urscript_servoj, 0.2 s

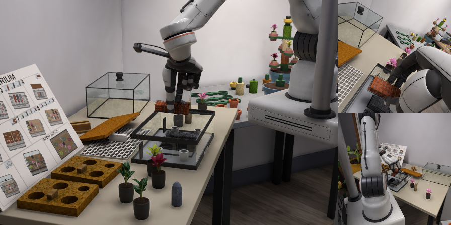R joints -76 24 108 -65 94 122, 319 391 141, 17 -4 -99, 58 -81 13, 31, tips 21 39 177, 34 91 178, 9 92 178, -14 61 80, -31 59 73. Torso joints 514. Base. Camera -673 1294 526, 71 -64 -30, -67 -75 0
servoj([-1.3279, 0.4272, 1.8903, -1.1389, 1.6407, 2.1321])
rq_move(197)
set_thumb([0.021, 0.039, 0.177])
set_index([0.034, 0.091, 0.178])
set_middle([0.009, 0.092, 0.178])
set_ring([-0.014, 0.061, 0.080])
set_little([-0.031, 0.059, 0.073])
set_torso([0.514])
set_base([0.000, 0.000, 0.0000])

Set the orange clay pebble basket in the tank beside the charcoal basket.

servoj([-1.3993, 0.5104, 1.8082, -1.1081, 1.6935, 2.1614])
rq_move(225)
set_thumb([0.022, 0.051, 0.174])
set_index([0.033, 0.084, 0.176])
set_middle([0.009, 0.085, 0.176])
set_ring([-0.015, 0.061, 0.080])
set_base([0.000, 0.000, -0.0001])
